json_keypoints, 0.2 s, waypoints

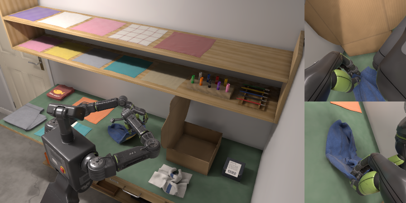R 470 2 157, 0 -24 -97, 61 77 -19, 2, tips 15 41 122, 21 58 125, 4 57 125, -13 52 121, -28 54 110. L 602 6 158, 1 -27 -96, -67 71 -21, 0, tips 16 -42 123, 21 -56 125, 4 -56 125, -13 -51 122, -28 -53 110. Base. Camera -424 -1024 1384, 60 55 -58, 68 -74 0
{"right": {"points": [469.8, 30.1, 273.5, 463.7, -6.8, 158.9, 477.0, 10.1, 154.9], "thumb": [15.4, 40.6, 122.4], "index": [21.5, 58.0, 125.1], "middle": [3.8, 56.9, 124.9], "ring": [-12.6, 52.3, 121.1], "little": [-27.7, 54.3, 109.6]}, "left": {"points": [600.7, 38.4, 273.2, 595.0, 12.9, 155.7, 608.5, -1.3, 159.8], "thumb": [15.6, -42.3, 122.9], "index": [21.0, -56.1, 125.2], "middle": [4.3, -55.9, 125.0], "ring": [-12.7, -50.7, 122.0], "little": [-27.7, -52.7, 109.5]}, "base": [0.0, 0.0, 0.000]}

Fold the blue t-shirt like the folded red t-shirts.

{"right": {"points": [470.1, 27.7, 273.5, 464.5, -8.2, 158.7, 476.6, 7.2, 155.0], "thumb": [16.4, 51.3, 118.2], "index": [20.8, 49.5, 122.0], "middle": [4.3, 52.9, 123.0], "ring": [-12.6, 52.2, 121.1], "little": [-27.6, 54.2, 109.6]}, "left": {"points": [600.9, 36.0, 273.3, 595.2, 10.8, 155.7, 608.7, -3.4, 159.8], "thumb": [17.2, -54.0, 118.5], "index": [20.0, -47.7, 121.8], "middle": [3.8, -52.4, 122.6], "little": [-27.7, -52.6, 109.6]}, "base": [-1.1, 21.6, -0.001]}
